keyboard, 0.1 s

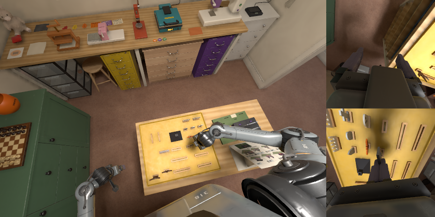R 235 881 82, 0 100 0, 46 0 -89, 5. L -308 893 -98, 0 100 0, 89 0 45, 93. Base. Head -23 69. Camera 1051, 0 93 36, 100 0 0

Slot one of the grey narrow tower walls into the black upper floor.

R> d22 r6 w6 q4 x5
